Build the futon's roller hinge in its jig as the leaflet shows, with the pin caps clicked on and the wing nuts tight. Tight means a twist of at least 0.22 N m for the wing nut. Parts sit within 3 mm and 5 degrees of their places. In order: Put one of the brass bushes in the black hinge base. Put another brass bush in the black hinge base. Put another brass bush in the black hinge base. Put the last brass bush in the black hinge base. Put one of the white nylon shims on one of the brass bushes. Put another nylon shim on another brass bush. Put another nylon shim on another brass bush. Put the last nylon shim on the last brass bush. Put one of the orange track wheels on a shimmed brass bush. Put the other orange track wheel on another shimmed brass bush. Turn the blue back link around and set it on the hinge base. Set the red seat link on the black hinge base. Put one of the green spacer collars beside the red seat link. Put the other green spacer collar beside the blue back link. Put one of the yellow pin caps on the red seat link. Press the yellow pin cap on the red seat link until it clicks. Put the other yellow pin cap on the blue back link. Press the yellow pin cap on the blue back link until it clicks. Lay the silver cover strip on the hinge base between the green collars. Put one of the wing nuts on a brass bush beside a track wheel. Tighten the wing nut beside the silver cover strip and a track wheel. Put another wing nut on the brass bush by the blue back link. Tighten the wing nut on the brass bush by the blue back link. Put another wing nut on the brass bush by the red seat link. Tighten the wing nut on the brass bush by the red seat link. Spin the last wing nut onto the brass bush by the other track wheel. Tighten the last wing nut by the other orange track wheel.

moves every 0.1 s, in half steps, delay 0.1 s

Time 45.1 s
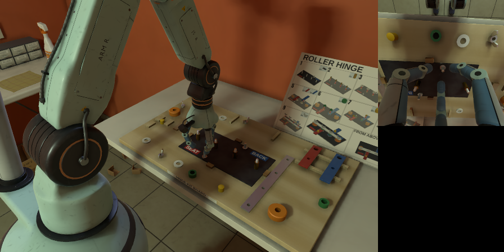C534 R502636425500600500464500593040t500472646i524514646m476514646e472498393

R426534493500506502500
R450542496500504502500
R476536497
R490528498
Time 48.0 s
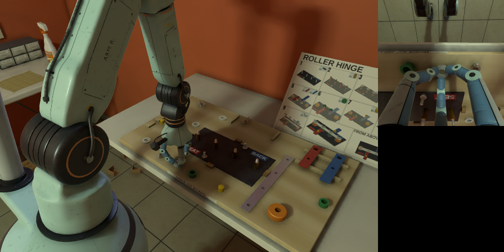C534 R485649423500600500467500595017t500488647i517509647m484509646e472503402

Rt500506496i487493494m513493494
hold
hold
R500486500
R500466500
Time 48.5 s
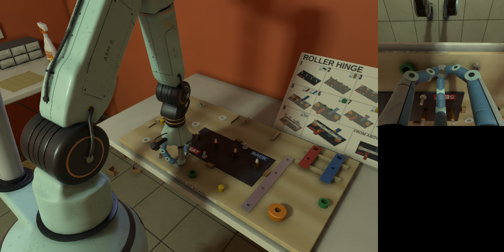C534 R485649423500600500467500595016t500487646i516508646m484508647e472503402

R504442501t500504498i491496496m509496496
R516428501
R550446504t500505498
R584472509t500506497i489495495m511495495
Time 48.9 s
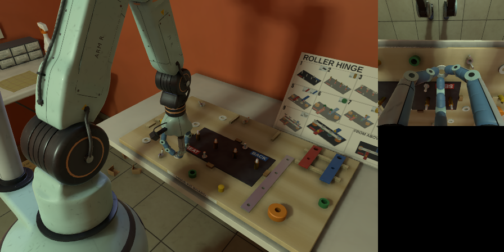C534 R488636423500600500467500595016t500487646i516508647m484508647e467495391

R600492512i488494494m512494494
R604498511t500504498i491496496m509496496
R598502508500502498500t500505497i490495495m510495495
R598502508t500506497i489495495m511495495
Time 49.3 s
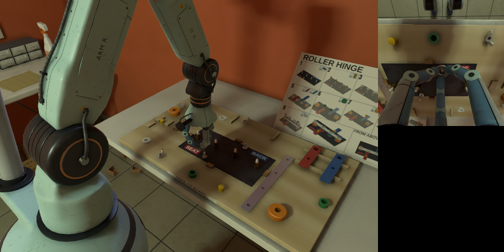C534 R506634425499600500467500595016t500487646i516508647m484508647e474498392

R596502510i490496495m510496495
R590504510t500505498i491496496m509496496
R562514507t500506497i490496495m510496495
R538524504i489495495m511495495
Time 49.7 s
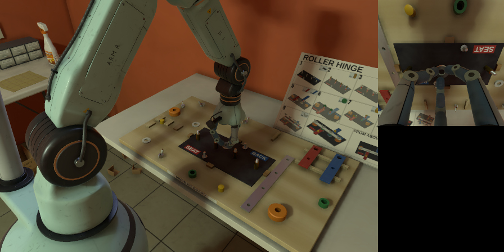C534 R527635427499600500468500595016t500487646i516508646m484508647e484505394

R518526502t500507496m512495494
R506522501
R500512500
R498504500
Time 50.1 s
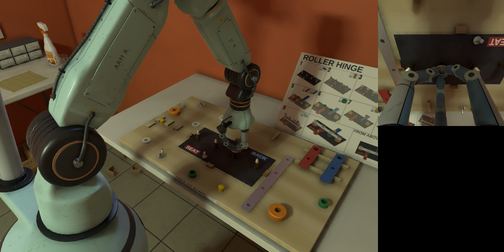C534 R532640428500600500468500595016t500487646i516508647m484508647e489509396

hold
Rt500504498i491496496m509496496
hold
hold
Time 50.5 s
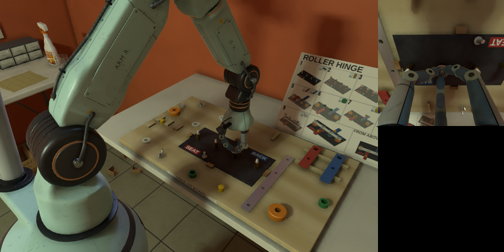C534 R532640428500600500468500595016t500487646i516508647m484508647e489509396

hold
R500502500
R498502502
R497504504
R500506502
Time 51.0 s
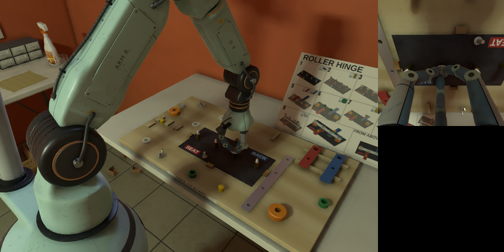C534 R532641428500600500468500595016t500487646i516508647m484508647e489509396

R502508500
R500508500
R500510500
R500510500
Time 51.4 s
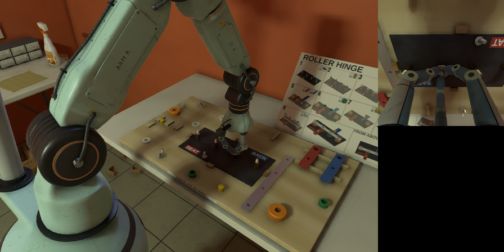C534 R532642428500600500468500595016t500487646i516508647m484508647e489510397

R500510500
R500512500
R500512500
R500510500
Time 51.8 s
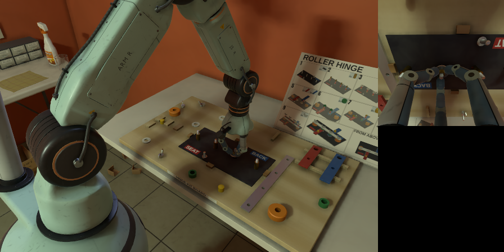C534 R532645428500600500468500595016t500487646i516508647m484508647e491512398

R500508500
R500510500
R500510500
R500510500
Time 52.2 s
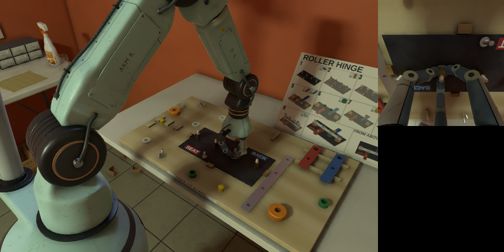C534 R532647428500600500468500595016t500487646i516508647m484508647e491513398

R500508500
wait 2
Rt500505498
R500500500t500500499i495499497m505498497
R500498500t500492500i502503499m497503499
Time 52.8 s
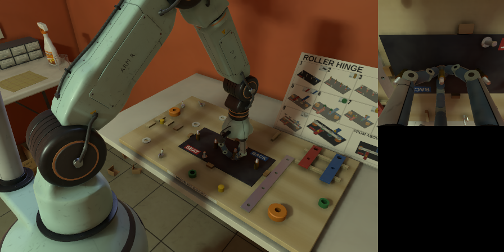C534 R532648428500600500468500595016t500487646i516508647m484508647e492514399

Rt500486501i508506500m492506500
R500498500t500486501i509507501m491507501
R500494500t500492501i508505501
R500478500i503502500
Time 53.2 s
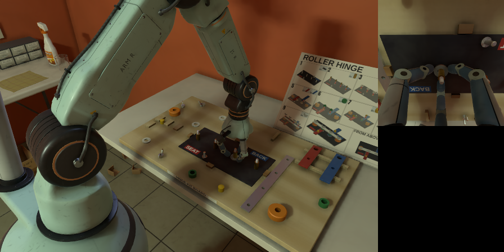C534 R532648428500600500468500595036t500473646i522513647m478513647e492514399

R494464501
R472456508
R447454520
R423468529
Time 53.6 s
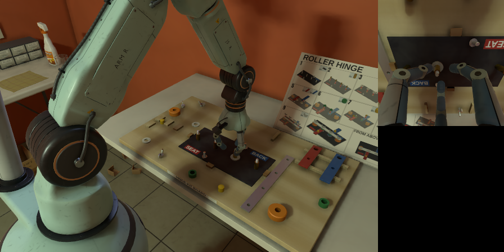C534 R526638430500600500468500595040t500472647i524514646m476514647e485507396

R405486533
R397494536
R399498536
R397500536
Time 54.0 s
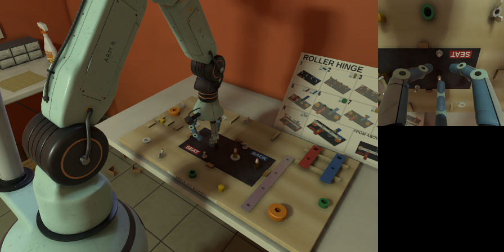C534 R505636437501600500468500595040t500472647i524514646m476514647e474502399

R394500537
R399500536
R397500536
R397502536
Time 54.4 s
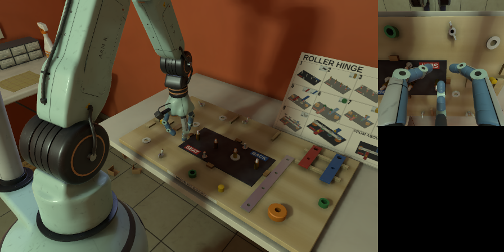C534 R485636444501600500468500595040t500472647i524514646m476514647e466501401

R399506536
R403514535
R410522532
R430532524
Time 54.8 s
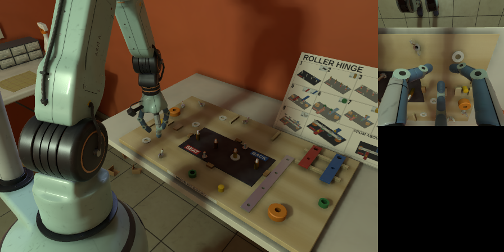C534 R463638452501600500468500595040t500472647i524514646m476514647e457501406

R452536517
R472534508
R491526502
hold
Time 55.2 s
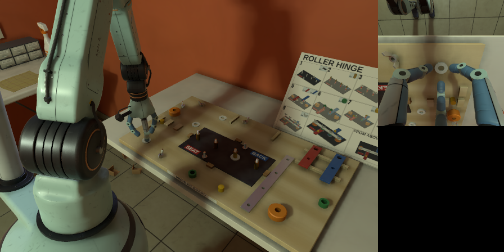C534 R453646455500600500468500595040t500472647i524514646m476514647e453506415

R500504500
hold
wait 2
R502508500
R502514500
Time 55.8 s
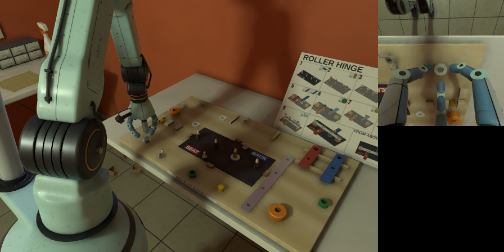C534 R453647455500600500468500595040t500472647i524514646m476514647e453507415

R500514502
R500510502
R500506500
hold
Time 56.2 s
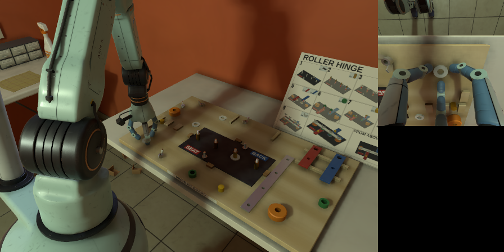C534 R454649455500600500468500595040t500472647i524514646m476514647e453508417

hold
Rt500505500i496498500m505497500
hold
Rt500505500i496498500
Rt500505500i496497500m505497500
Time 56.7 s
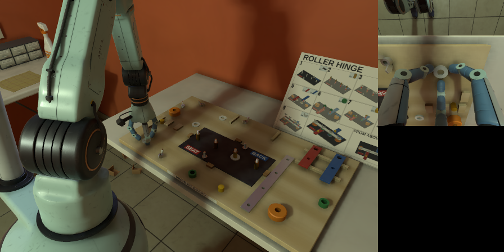C534 R454650455500600500468500595032t500476647i521513646m479512647e454509417

Rt500505500i496497500m505497500
Rt500505500i496497500m505497500
Rt500505500i496498500m505497500
Rt500501499i499500499m502499499
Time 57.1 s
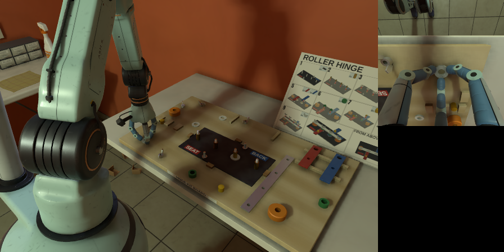C534 R454649455500600500468500595023t500481647i518510647m483510647e454509417

Rt500503498i496498498m505497497
Rt500506497i492495496m509495495
Rt500507498i491495497m509495496
Rt500507498i490495496m510495496
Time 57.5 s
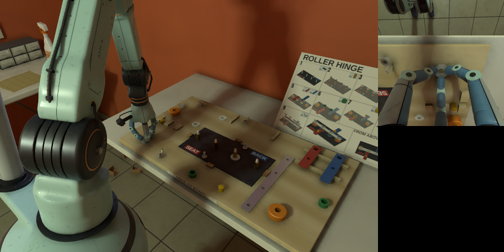C534 R454649455500600500468500595017t500485646i516509646m486508646e454508417

Rt500508497i489494495m511494495
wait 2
R500486500
R502466500
R506442499
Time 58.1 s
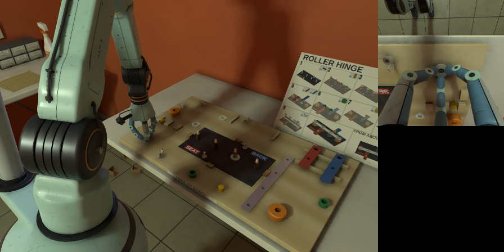C534 R454647455500600500468500595016t500485646i515509646m487507646e453508416

R516428499
R549446500500498500500
R584474499498494500500
R602492499498488500500
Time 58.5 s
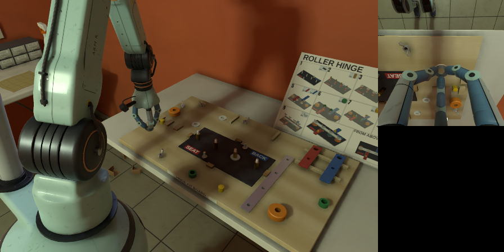C534 R464635455500600500466500594016t500485646i515509646m487507646e456501406

R602498499500482500500
R600500498500480498500
R602500499500478498500
R596502500500478500500
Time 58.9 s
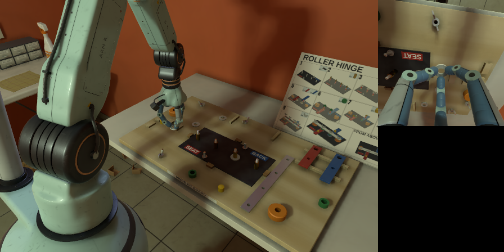C534 R484634455500600500455500589016t500485646i515509646m487507646e464502406

R588504500498482500500
R566514499498488498500
R541526498500494498500
R518526500
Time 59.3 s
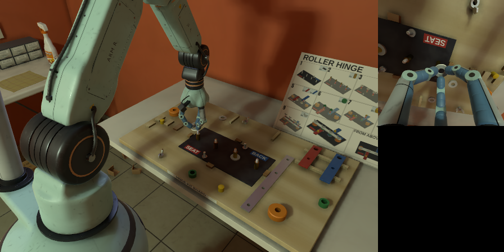C534 R501638455499600500444500583016t500485646i515509646m487507646e473508407

R504522501
hold
R498504500
hold
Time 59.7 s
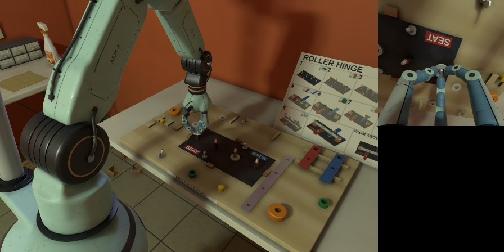C534 R502640455500600500444500583016t500485646i515509646m487507646e475509409

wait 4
R500502500
hold
R500504500
R500506500
